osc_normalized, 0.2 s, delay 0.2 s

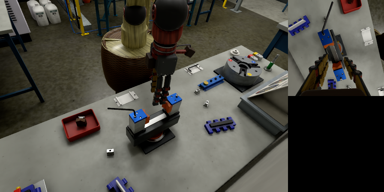R 476 -393 250, 0 0 -100, -81 59 0, 50. Camera 684 -769 692, -39 56 -73, 78 63 7

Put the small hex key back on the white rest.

[-0.127, -0.231, -0.002, 0.008, -0.004, -0.221, 0.69]
